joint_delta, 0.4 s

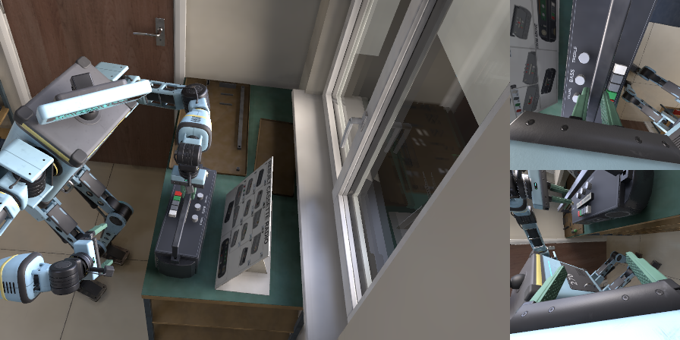R joints 107 89 -67 110 149 -80 -4, 394 -327 232, -5 85 -52, 37 -47 -80, 108. L joints 134 8 -88 81 -79 96 -1, 517 -13 192, 0 0 -100, -96 -27 0, 21. Torso joints 341. Base. Camera 939 -900 1461, -15 65 -75, 92 36 13

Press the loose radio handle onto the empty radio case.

L494500495503494495503492 B500500500
